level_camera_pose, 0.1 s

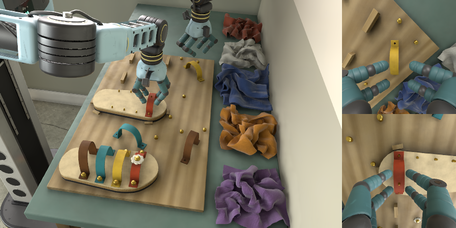R -36 595 701, -1 100 0, -99 -1 14, 24, tips 19 -20 131, 19 20 131, -19 20 131, -19 -20 131. L 111 579 923, 0 100 0, 85 0 52, 30, tips 18 23 109, 19 -23 109, -19 -23 109, -19 23 109. Base. Camera 663, 3 69 72, 100 -4 0
R491649425499600500401499514024t500500500i500500500m500500500r500500500 L528645481500600500585500552030t500500500i500500500m500500500r500500500 B500500500

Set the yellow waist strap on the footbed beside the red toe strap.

R491647425499600501401499512026 L528645480500600500585500552030i500501500m500500499
